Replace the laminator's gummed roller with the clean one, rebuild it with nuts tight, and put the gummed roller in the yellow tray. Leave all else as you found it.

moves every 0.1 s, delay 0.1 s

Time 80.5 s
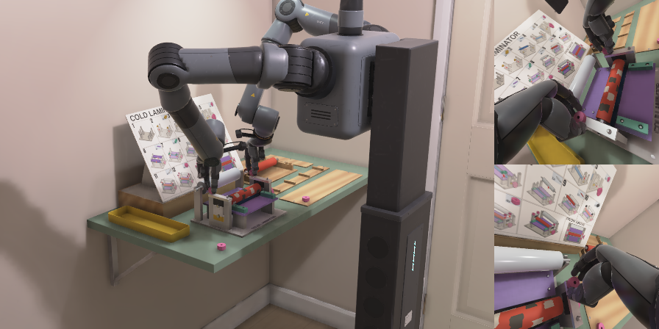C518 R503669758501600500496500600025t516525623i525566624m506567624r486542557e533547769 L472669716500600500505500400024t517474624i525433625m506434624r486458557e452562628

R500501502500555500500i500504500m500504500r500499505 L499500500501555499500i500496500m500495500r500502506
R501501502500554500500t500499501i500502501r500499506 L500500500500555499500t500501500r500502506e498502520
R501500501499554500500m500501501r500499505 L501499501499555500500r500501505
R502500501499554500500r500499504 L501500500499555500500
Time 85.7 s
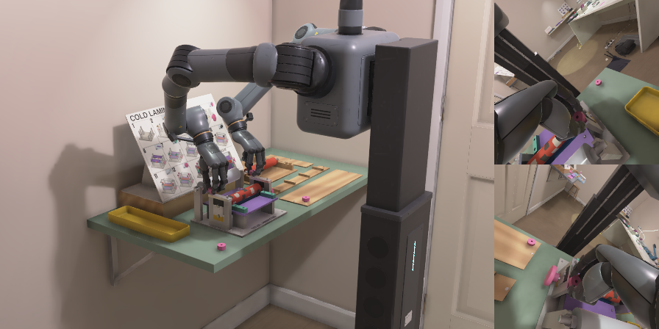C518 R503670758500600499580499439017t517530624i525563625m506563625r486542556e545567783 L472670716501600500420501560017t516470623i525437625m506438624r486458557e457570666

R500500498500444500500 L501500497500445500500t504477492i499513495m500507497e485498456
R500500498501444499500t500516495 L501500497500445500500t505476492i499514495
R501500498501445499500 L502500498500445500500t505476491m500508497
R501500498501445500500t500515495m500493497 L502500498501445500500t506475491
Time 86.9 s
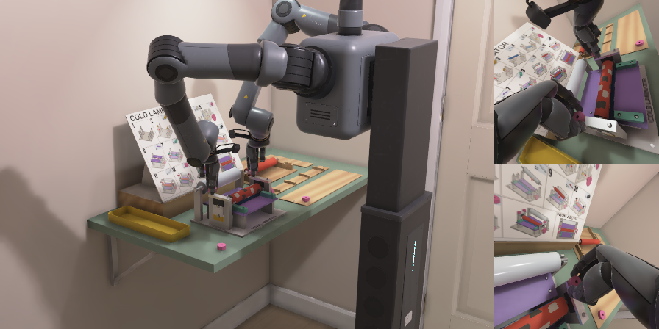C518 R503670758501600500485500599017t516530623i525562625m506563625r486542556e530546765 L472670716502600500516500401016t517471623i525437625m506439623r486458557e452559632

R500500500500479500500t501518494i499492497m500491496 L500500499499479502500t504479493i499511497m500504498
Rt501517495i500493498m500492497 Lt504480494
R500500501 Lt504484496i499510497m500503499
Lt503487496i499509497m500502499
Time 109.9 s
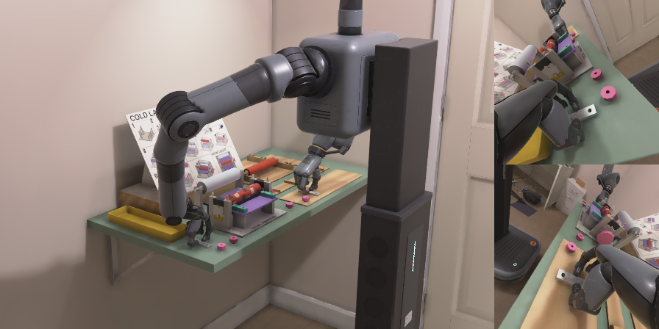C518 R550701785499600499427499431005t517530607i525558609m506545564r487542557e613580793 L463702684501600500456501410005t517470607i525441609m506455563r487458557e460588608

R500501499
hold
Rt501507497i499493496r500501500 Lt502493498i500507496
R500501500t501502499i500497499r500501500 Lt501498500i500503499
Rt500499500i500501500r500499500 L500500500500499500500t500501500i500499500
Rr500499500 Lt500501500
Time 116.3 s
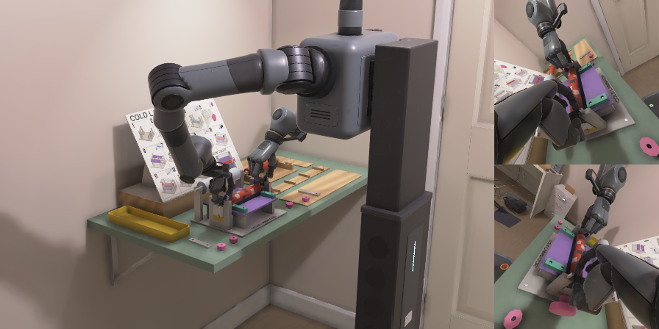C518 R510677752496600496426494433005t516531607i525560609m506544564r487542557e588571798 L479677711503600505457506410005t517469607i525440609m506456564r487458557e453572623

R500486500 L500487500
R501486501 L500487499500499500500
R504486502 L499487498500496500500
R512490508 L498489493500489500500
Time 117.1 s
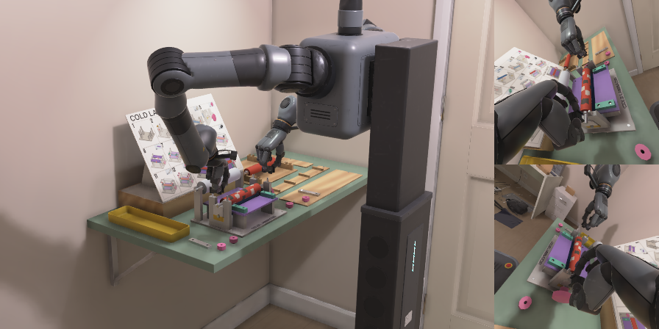C518 R519671758496600496427494432005t516531607i525560609m506544564r487542557e599566797 L477669705501600505486505401005t517469607i525440609m506455564r487458557e455564615

R538540528500499500500 L492533477500464500500
R530541524e523530492 L493543481500470500500
R522538516e518535492 L495550486500479501500
R514529510e505521496 L498545493500488501500
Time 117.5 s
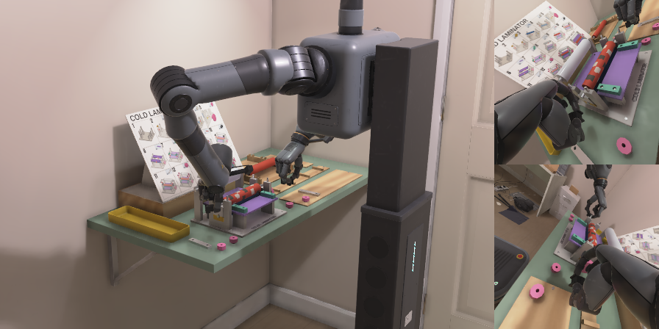C518 R535689771496600495427494432005t516531607i525560609m506544564r487542557e610578794 L473685695499600504541504409005t517469607i525440609m506455564r487458557e458580610

R506517504 L500533497500494500500
R502508501 L499518499
hold
R500501499
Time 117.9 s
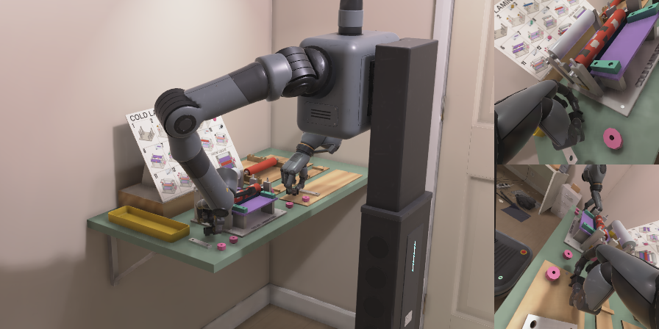C518 R538695773496600495427494432005t516531607i525560609m506544564r487542557e610581794 L473697694499600504548504412005t517469607i525440609m506455564r487458557e459587612

hold
Rt504511495i499488493m500501499r500501500 L500500500
R500501500 L500502500
R500505500 L500505501500500501500
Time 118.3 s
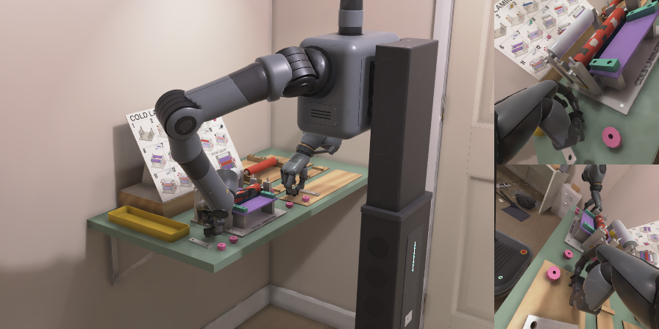C518 R538696773496600495427494432005t516531607i525560609m506545564r486542557e610581794 L473697693498600504548505412005t517469607i525440609m506455564r487458557e459588611

R500507500 L501507501
R500507500 L501508500
R500505500 L501506500
hold
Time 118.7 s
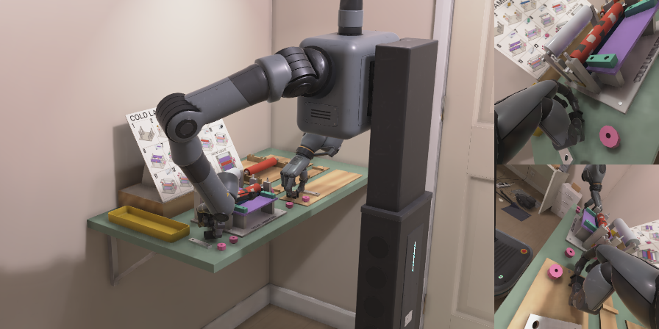C518 R538699773496600495427494432006t517530607i525559609m506545563r486543557e609583793 L473700694497600504548505412005t517469607i525440609m506455564r487458557e459590612

R500501500
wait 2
Rt501506498i499494497 Lt502494498i500506497
R500501500499499500500t500500501i500499500 L500501499500499500500t501500500i500501500
Rt500499500i500501500 Lt500501500i500499500
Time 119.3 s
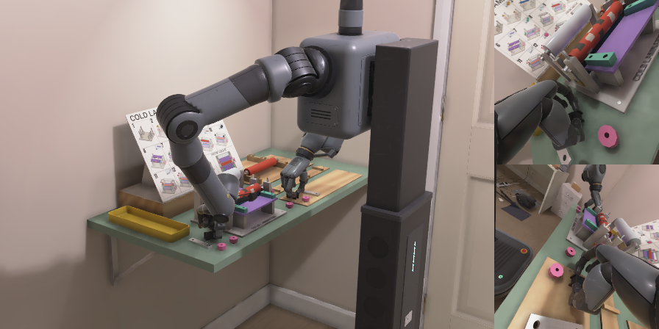C518 R538699773496600495427494432006t517530607i525559609m506545563r486543557e609584793 L473700694497600504548505412005t517470607i525440609m506455564r487458557e460590612

Rt500498500i500502500 Lt500502500i500498500
Rt500498500i500502500 Lt500502500i500498500
R500499500t500497500i500503500 L500499501t500503500i500497500
R500494500t501493500i501508500m500499504r500499504 L500494500t500507500i501492500m500501504r500501504
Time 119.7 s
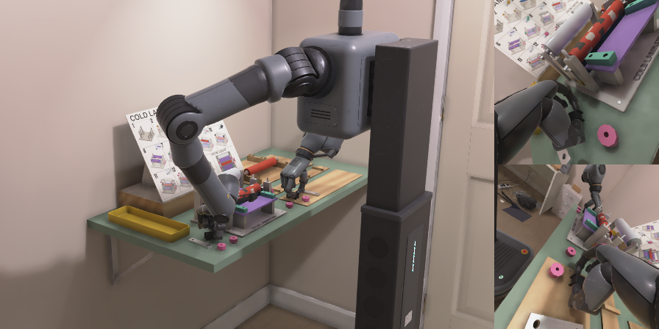C518 R538699773496600495428493431010t517528608i525562609m506545563r486543557e609584794 L473700693498600504549505413009t517472608i525438609m506455564r487458557e460591612

R500489500500501500500t501496500m500498507r500499505 L500489500500501500500t500505500m500501507r500501505
R500489500m500499508r500499505 L500488500t500502500m500501507r500501505e497490501
R500490500m500500506r500499505 L501489500m500500506r500501505
R500491500m500500505r500499504 L500488500m500500504r500501505
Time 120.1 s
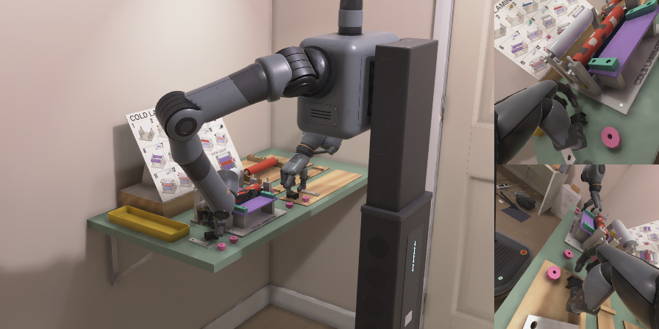C518 R538695773496600495427493432017t517523608i526569609m506543571r487542562e610580794 L473696694498600504548505412017t517477608i526430609m506457571r487459562e459587612

R501492500m500500503r500499504 L500489500
R501495500 L500493500m500500502
R500498500 L500497500
hold
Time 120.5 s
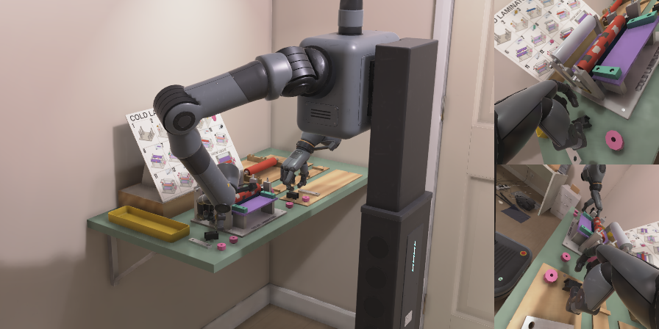C518 R538692773496600495427493432017t517523608i526569609m506544574r487540567e611578794 L473692694498600504548505412017t517477608i526430609m506457575r487460566e458584611

hold
hold
Lt500502504i500496505m500500504r500500501
Lt500511512i501485513m500497520r500501514
Lt500525515i502472514m500476541r500487541
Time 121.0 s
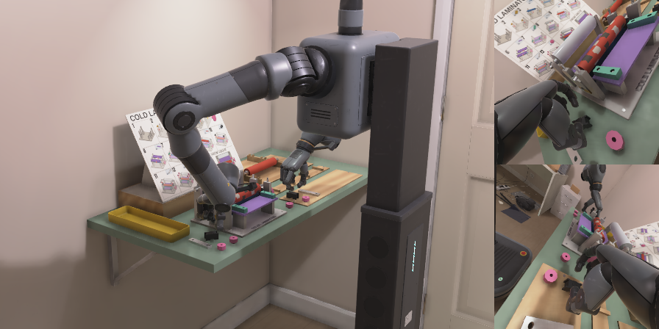C518 R538692773496600495427493432017t517523608i526569609m506544574r487540567e611578794 L473692694498600504548505412020t517478610i526427613m506457578r487460567e458584611

Lt500530509i503471507m500444542r497456552
Lt500524502m500447526r495439538
Li501492499m500464508r496450513
Lm500483500r498474499
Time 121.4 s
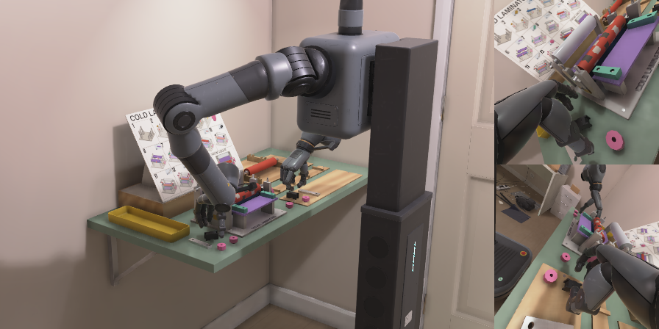C518 R538692773496600495427493432017t517523608i526569609m506544574r487540567e611578794 L473692694498600504548505412094t516510622i529395624m506404625r484411624e458584611

Lr499489497
hold
hold
Rt500498504i500504506m500500505r500500501 Lr500499500
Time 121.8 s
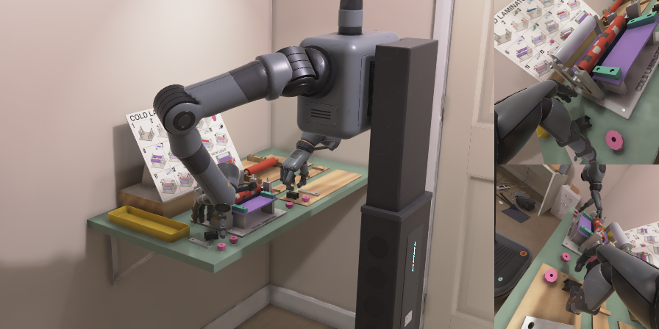C518 R538692773496600495427493432017t517523608i526569609m506544574r487540567e611578794 L473692694498600504548505412096t516513622i529393623m506393625r482394621e458584611

Rt499489512i501515514m500502521r500499514
Rt499475515i502528514m500523541r500510538
Rt500470509i503530506m500556542r497546551
Rt501476502i502519501m500553526r495561537
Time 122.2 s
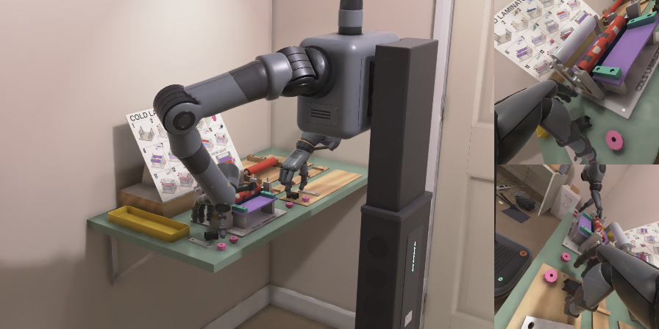C518 R538692773496600495427493432053t516505622i528593624m506555609r487543596e611578794 L473692694498600504548505412096t516513622i529393623m506393625r482393621e458584611

Ri501508499m500536508
Rt500495499m500517500r498526500
Rr499512499
Rt500502501i499493502m500498499r500499499 L500499500t500498501i499507502m500503500r500503500
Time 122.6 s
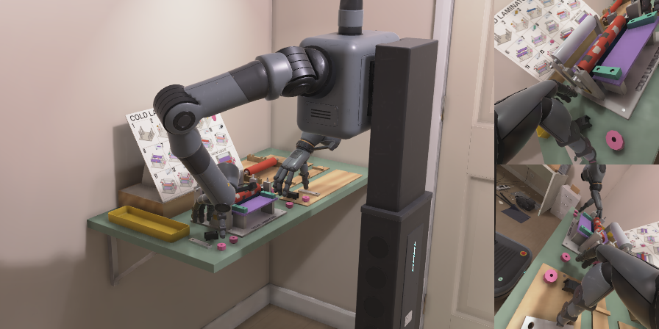C518 R538692773496600495427493432096t517487622i529606623m506606625r482605622e610578794 L473692694498600504548505412096t516513622i529393623m506393625r482393621e458584611

R500499500t500508502i499488502m500490500r501490499 L500492500t500492502i499513502m500508500r501509500
R499498502501501500500t500512502i499487501m500489500r501490499 L500481501t500489502i499515501m500512500r501512500
R496495510501506500500t500513501i499490500m500488500r501489500 L503466506499498499500t500487501i499511500m500512500r501512500e497479498
R493493519500511500500i499491499m500489499r501488500 L506455512499496499500i499509499m500512500r501512500e495473502
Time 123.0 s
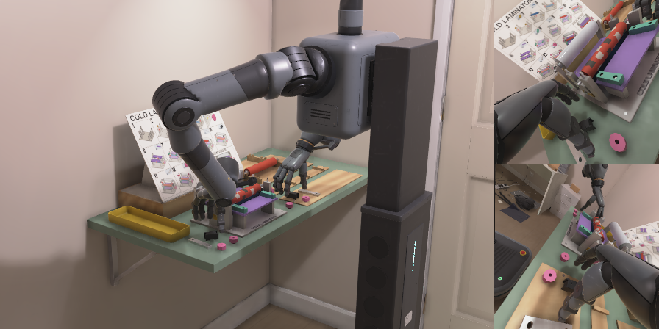C518 R537691774496600496425494434078t517498625i528591625m506594625r483593621e611578794 L473684695498600504549504413079t516503624i528410625m506405625r483406621e458579609

R487491533500519499500i499490500m500488500r501488500 L512453522499494500500i499510500m500512500r501512500e493479510
R482489546501527499500t499505499i499490500m500489500r501494500 L516460530499492500500i499509500m500512500r501512500e491490523
R478489554501531499500t499509499i500495500m500495500r500495500 L519470535499490499500t500497498i500505500m500505500r500505500e489499535
R477490557500533499500t500510500i500496500m500496500r500496500 L519480536499490499500t500492500i500503500m500505500r500504500
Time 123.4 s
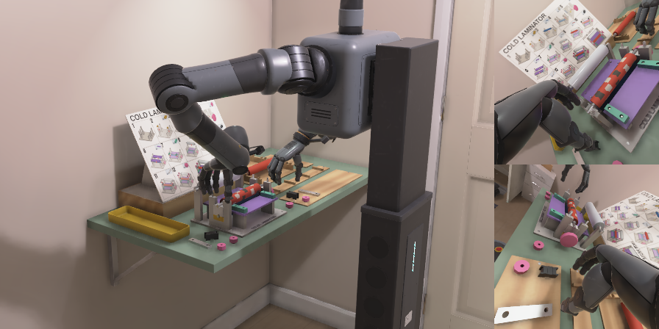C518 R530687792496600497406496466057t517507624i527580625m506580625r484582621e612576794 L480667706499600503559503419060t517496624i527420625m506418625r484419621e454574618

R475491558500534499500t501500500 L519488536499490500500t500489500
R476491558501534499500t501506500i500494500m500496500 L519494536499489500500t500497500i500504500
R476492558501534499500t500504500i500500499m500499500 L520499537499489499500i500500499e502519551
R476493558501534499500t500507499i500497499m500499499 L520504537499490499500t500497500i500499500e506518551
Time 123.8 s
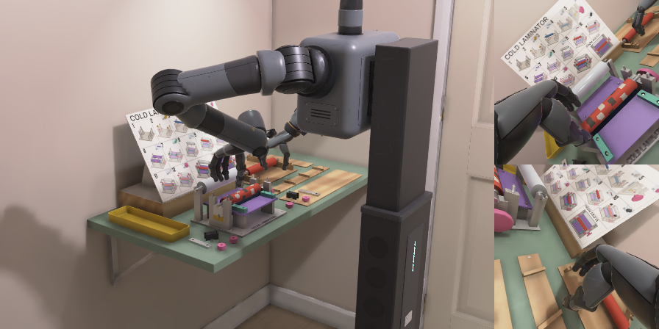C518 R519684818498600498401498516046t517514624i526576625m506577625r485579621e607577795 L488664722500600500571500430050t517489624i526423625m506421625r485421621e453581639

R476495556500533499500t499501500i500502500m500502500 L519508536499490500500t501491499i500503499m500503499e511521548
R478496551500530499500 L517512532499491500500t500498500i500499500m500501500e514522541
R484499536501522499500 L513514522500494499500t500499500m500499500
R491501521501513499500i500501500 L507513512500496500500
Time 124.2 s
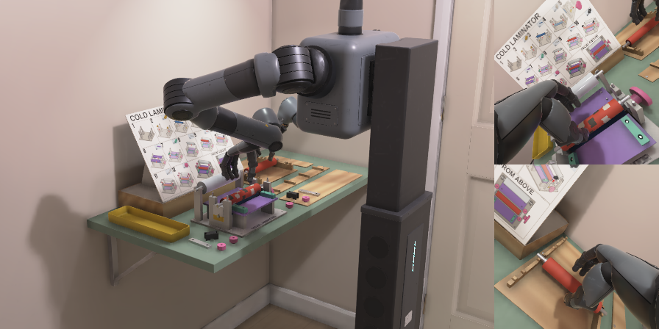C518 R510683839499600498416500555047t517515624i526578625m506579624r485579621e594577797 L495669735501600499579499439046t517485624i526422624m506422624r485421621e458590656

R496501508 L503507504m500499500
R499500502501502500500 L501501501501500500500
R500500500 L500500500
hold
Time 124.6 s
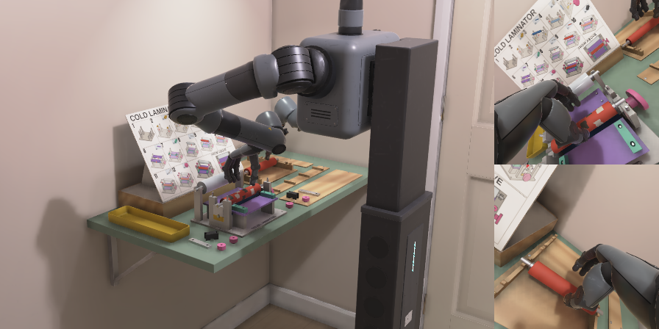C518 R510683841500600499420500560047t517515624i526578625m506579625r485579621e592578797 L496671737501600499580499441047t517485624i526421624m506421625r485421621e459592657

hold
hold
R501507499 L500507499
R501515499 L501514500
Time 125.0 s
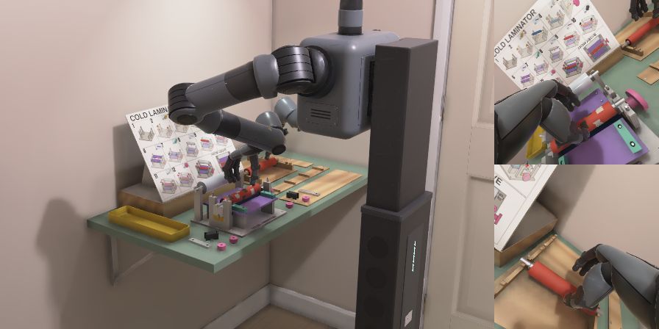C518 R509683841500600499420500559048t517515624i526578625m506579625r485579621e592579797 L496671737501600499580499440047t517485624i526421624m506421625r485421621e459592657

R500519499 L501518500
R500519500 L501519500e504507503
R500517500 L500517499
R500514500 L500514500
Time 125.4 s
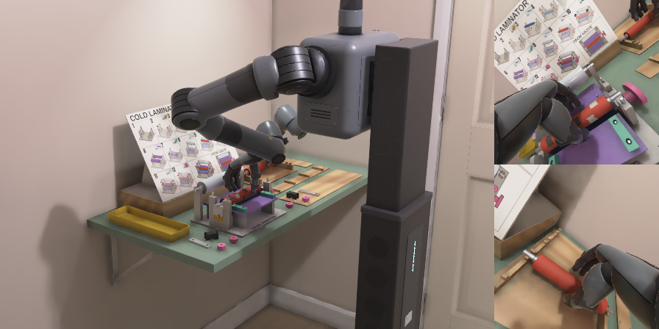C518 R510692841500600499420501559048t517515624i526578625m506579625r485579621e591587795 L496680737501600499580499440047t517485624i526421624m506421625r485421621e461596658

R500507500 L501508500
R500502499
hold
R500500500
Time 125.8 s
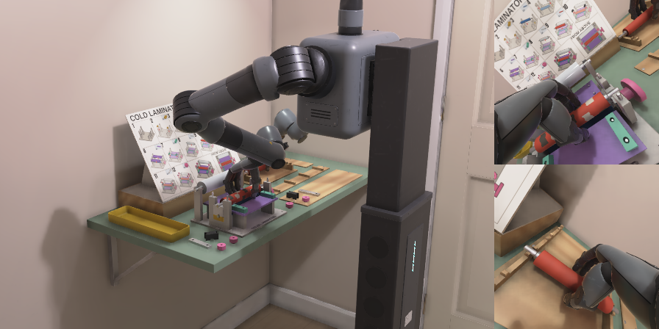C518 R510694840500600499420500559048t517515624i526578625m506579625r485579621e590589795 L496682737501600499580499440047t517485624i526421624m506421625r485421621e462597659

Rt500503500i500497500m500497500r500497500 Lt500497500i500502500m500503500r500503500
Rt500505500i500495500m500495500r500495500 Lt500495500i500505500m500505500r500505500
Rt500505500m500495500 Lm500505500r500505500
Rt500505500i500495500m500495500r500495500 Lt500496500i500504500m500505500r500505500
Rt500504500i500495500m500495500r500495500 Lt500496500i500504500m500505500r500505500
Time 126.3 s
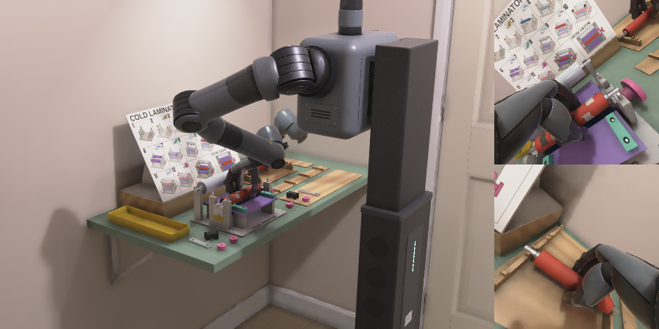C518 R509694841500600499420500559038t517519624i526574625m506574624r485574621e590589795 L496682737501600499580499440038t517480624i526426624m506426624r485426621e462597659

Rt500504500i500495500m500495500r500495500 Lt500496500i500504500m500505500r500505500
Rt500505500i500495500m500495500r500495500 Lt500496500i500504500m500505500r500505500
Rt500500499i500495500m500495500r500495500 Lt500496500i500504500m500501500r500505500
Ri500499500m500495500r500495500 Lt500501500i500504500m500499500r500500499
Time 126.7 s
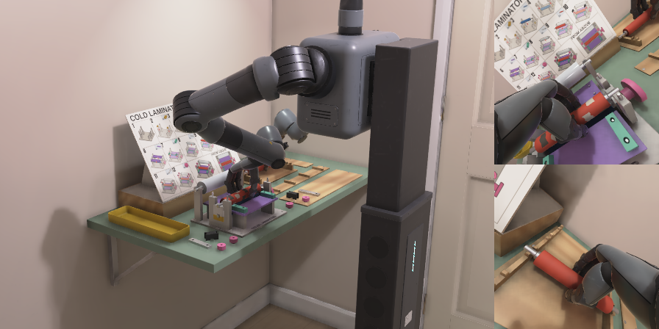C518 R509694841500600499420500559029t517523624i525568625m506568625r486568621e590589795 L496682737501600499580499440030t517477624i526430624m506431625r485431621e462597659

Rt501513497i500495498m500498499r500498500 L500500499t500499499i500499500m500501499r500501500
Rt503526493i499489496m500496497r500497499 Lt501486497i500505499m500505499r500502499
Rt504535488i499484494m500493496r500495498 Lt502474493i499511497m500508498
Rt504533489i499484495m500492497 Lt503467489i499517495m500510497r500505499
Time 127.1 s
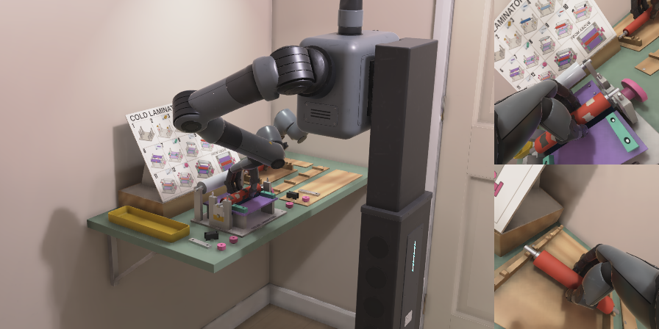C518 R509694841500600499419500559026t517524623i525566624m506567624r486567621e590589795 L496682737501600499580499440029t517476623i526431624m506431624r485431621e462597658

Rt503531489i499483495 L500500500
R500498500500500500500 L500499500i499517494m500511496
R500495500 L500493500r500506498
R500491500m500491497 L500485500
R500488500 L500477500t504468488i499516495
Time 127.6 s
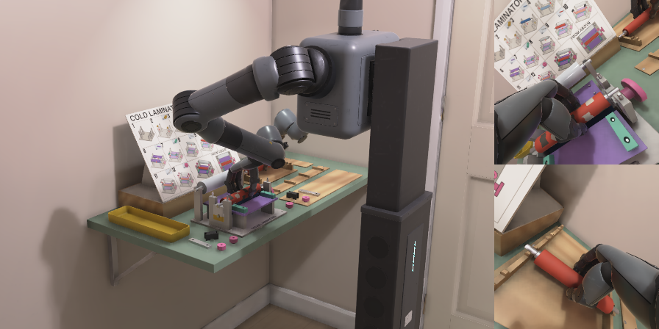C518 R510694841500600499419500559025t517525623i525567624m506567624r486567621e591588795 L496680737501600499580499440026t517475624i525433624m506432624r486432621e461596658

R500486498 L501474499e494487499
R502485498 L500475499e494486500
R506488496 L500481500e496489500
R515489487 L499485500500501500500e497492499
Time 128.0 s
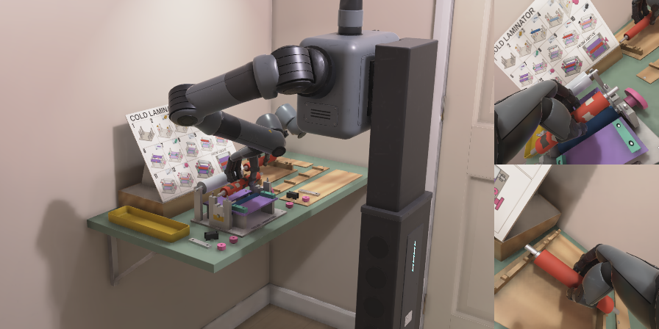C518 R510688840500600499419500559025t517525623i525567624m506567624r486567621e593583796 L496670737501600499580499440026t517474624i525432624m506432624r486432621e459591657

R524487476 L498486499500502500500e496491497
R532483465 L495486496500504500500
R533480456e540477494 L490485494500507500500
R529480448 L484486492500511500500
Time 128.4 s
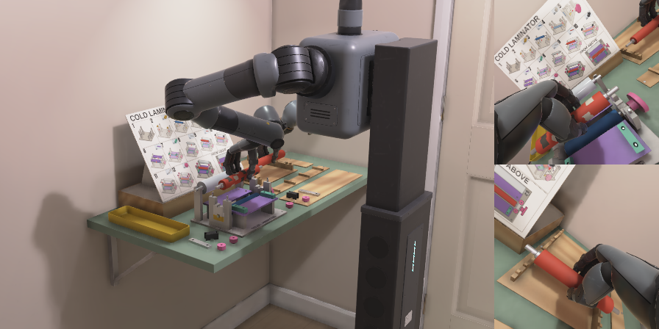C518 R521682829500600499420500559025t517525623i525567624m506567624r486567621e610576795 L494665736501600499577499437026t517474624i525432624m506432624r486432621e456586654

R522480444 L478489490500514500500
R515482442 L473492489500516500500
R509483441 L470494488500518500500
R503484440 L468497486500521500500e495474465
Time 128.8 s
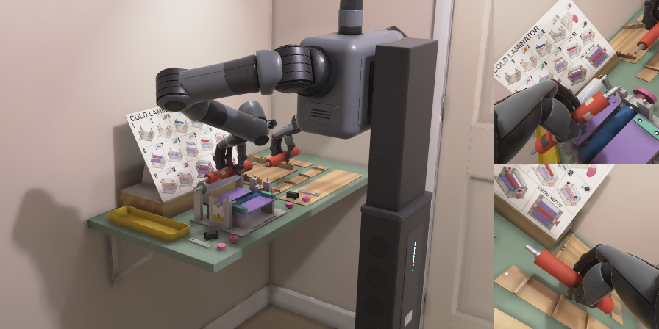C518 R530674805500600499420500559025t517525623i525567624m506567624r486567621e620568791 L484661732501600499562499421026t517474624i525432624m506432624r486432621e452577640

R497485439 L465499484500523500500e498474467
R492487439 L462501484500525500500e500475469
R488488440 L460504483500526500500e502475476
R483489441 L459508483500526500500e502477487
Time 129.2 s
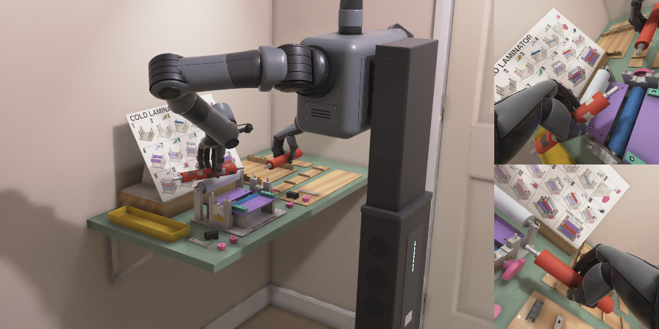C518 R529669782500600499420500559025t517525623i525567624m506567624r486567621e620569791 L471661726501600499535499406026t517474624i525432624m506432624r486432621e452568629

R479490442e472533507 L458509483500527500500e501476500
R475492443e462539506 L457512482500528500500
R471493446e454542502 L455513483500528500500t502468488i499517495m500511496r500504499
R466496448e447546496 L454517482500528500500
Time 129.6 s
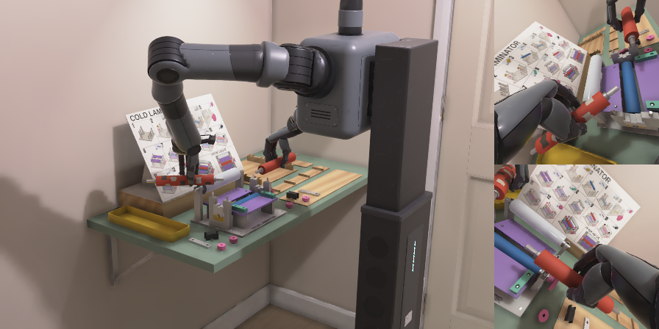C518 R520664754500600499419501559025t517525623i525567624m506567624r486567621e604588794 L451666718501600500489500401026t517474624i525432624m506432624r486432621e452556632

R463498451e443543490 L454520483500528500500e497514527
R459502457e443538484 L457527483499527500500e498537519
R457506466e448529481 L463532483499524500500e500548516
R463509481e463517485 L475530487500516500500e503546512
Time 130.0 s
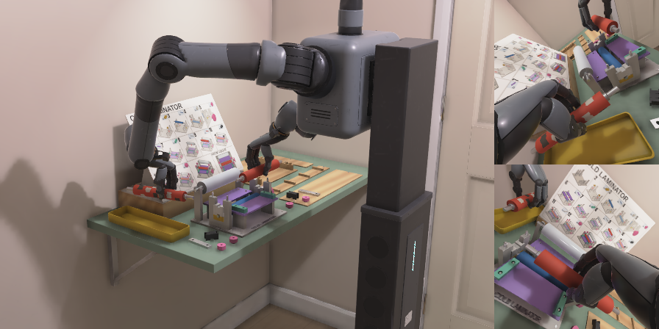C518 R506664736501600499419501559025t517525623i525567624m506567624r486567621e585601789 L434674711501600500454500411026t517474624i525432624m506432624r486432621e451563640

R473511495e478508491 L487524493500509500500e505537508
R487514502e491505495 L496515498e504523504
R498515503e499505497 L500506501e502511500
R502516501e502505497 L501501501e501505498
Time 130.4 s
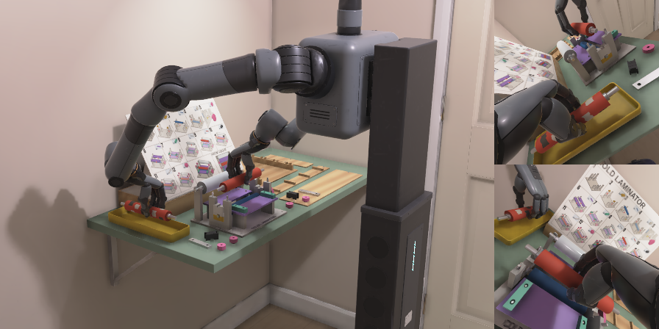C518 R493671732501600499419501559025t517525623i525567624m506567624r486567621e574608784 L426686708502600500439501420026t517474624i525432624m506432624r486432621e453580644

R501515500e501505497 L501501499500500501500e501503497
R500509500
hold
hold
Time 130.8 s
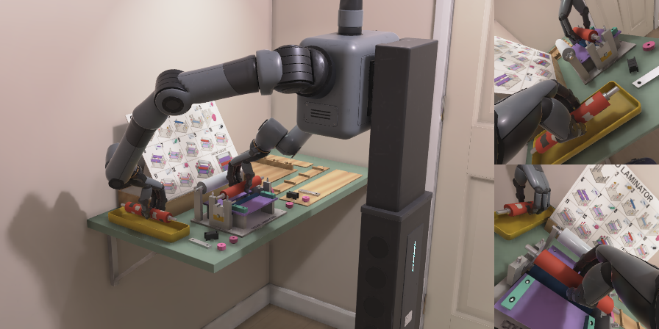C518 R493676732501600499419501559025t517525623i525567624m506567624r486567621e574609783 L426687707501600500439500420026t517474624i525432624m506432624r486432621e453581643

hold
hold
hold
L500499500
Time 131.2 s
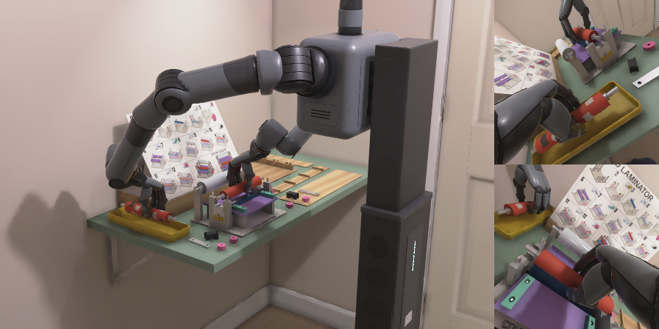C518 R493676732501600499419501559025t517525623i525567624m506567624r486567621e574609783 L426687708501600500439500420026t517474624i525432624m506432624r486432621e453581643

hold
R501501500 L501502500501500501500
R501504500499499500500 L502506500
R500507499 L502510499501500501500
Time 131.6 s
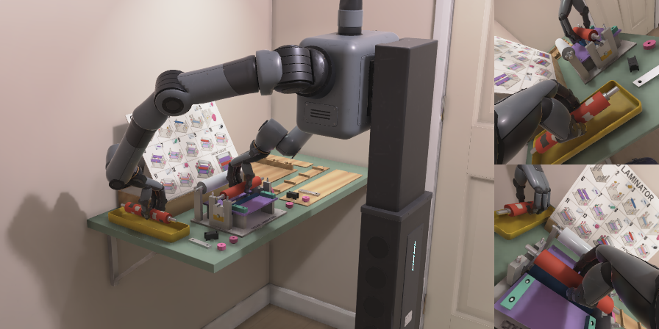C518 R493677732501600498419501558025t517525623i525567624m506567624r486567621e574609783 L427688708500600501439501420026t517474624i525432624m506432624r486432621e453582643

R500507500 L501510500
R500506500 L500509500
R500505500 L500509499
R500505499 L500509499
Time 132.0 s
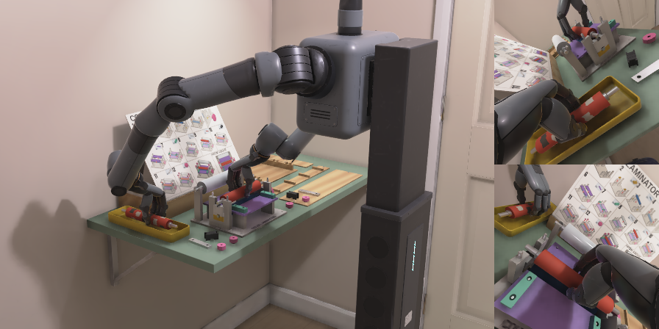C518 R493681732501600498419502558025t517525623i525567624m506567624r486567621e575610782 L427693708500600501439501420026t517474624i525432624m506432624r486432621e455587644

R501505499 L500508500
R501504499 L501506500t504469488
hold
L501501499500500501500
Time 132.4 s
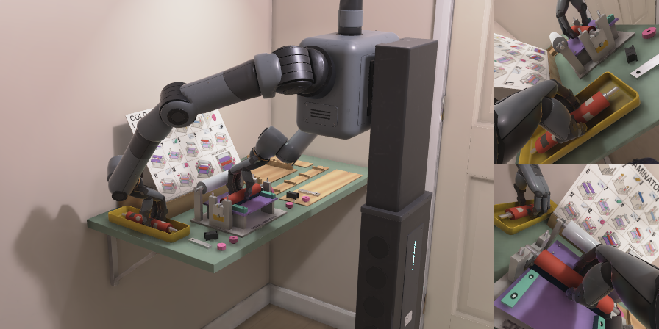C518 R493682732501600498419501558025t517525623i525567624m506567624r486567621e575611782 L427696708500600501440501420025t517474624i525432624m506432624r486432621e456589645

hold
hold
R500500500500499500500t503523493i499487496m500493498r500495499 L501501500t502476492i499513496m500509497r500503499
Rt501508498i500495499m500498499r500498500 Lt501492498i500505499m500503499r500501500
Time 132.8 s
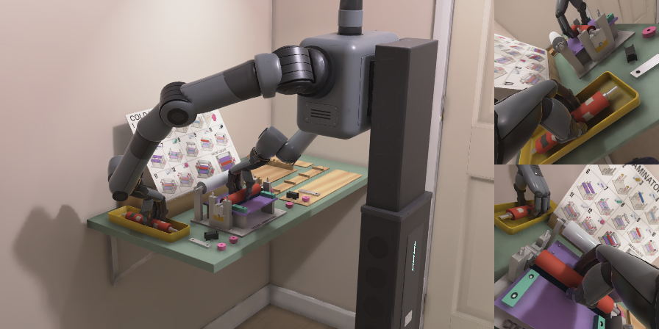C518 R493682732501600498418502558025t517525623i525567624m506567624r486567621e575611781 L427696708499600501440501420025t517474623i525432624m506432624r486432621e455589645

Rt500499500i500501500m500501500r500501500 Lt500501500i500499500m500499500r500499500
Ri500501500m500501500r500502500 Lt500501500i500499500m500498500r500498500
Rt500499500i500502500m500502500r500502500 Lt500502500i500498500m500497500r500498500
R500499500t500498500i500502500m500502500r500503500 L500500499t500503500i500498500m500496500r500497500
